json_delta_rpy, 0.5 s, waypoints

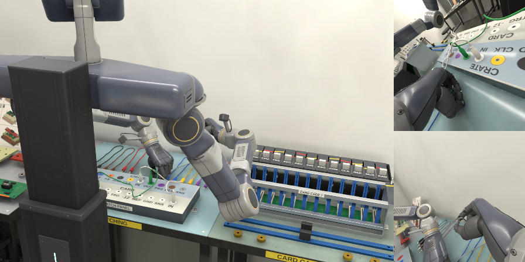R 532 -83 167, -11 92 -39, 92 24 30, 0, tips 14 39 123, 16 58 126, 7 46 63, -11 43 56, -22 42 51. L 438 2 -4, -5 -9 -99, 53 84 -10, 0, tips 18 -38 105, 19 -52 107, 6 -44 63, -10 -41 57, -21 -41 52. Base. Camera -829 -551 787, 88 28 -39, 31 -95 1

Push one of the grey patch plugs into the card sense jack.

{"right": {"position": {"x": -37.3, "y": -0.6, "z": 5.1}, "rotation": {"roll": -10.8, "pitch": -1.4, "yaw": 3.0}, "thumb": {"thumb_x": 4.1, "thumb_y": 26.1, "thumb_z": -12.1}, "index": {"index_x": 5.7, "index_y": -29.6, "index_z": -14.9}, "middle": {"middle_x": 0.0, "middle_y": 0.0, "middle_z": -0.1}, "ring": {"ring_x": -0.2, "ring_y": 0.2, "ring_z": -0.4}, "little": {"little_x": 0.7, "little_y": -0.7, "little_z": 0.3}}, "left": {"position": {"x": 0.1, "y": 0.1, "z": 0.4}, "thumb": {"thumb_x": 0.2, "thumb_y": -4.9, "thumb_z": -2.0}, "index": {"index_x": 1.0, "index_y": 5.0, "index_z": -2.9}, "middle": {"middle_x": 0.0, "middle_y": -0.2, "middle_z": -0.4}, "ring": {"ring_x": 0.0, "ring_y": -2.0, "ring_z": -1.0}, "little": {"little_x": 0.3, "little_y": -0.2, "little_z": -0.3}}, "base": {"forward": -0.1, "left": 0.0, "turn_left": 0.0}}
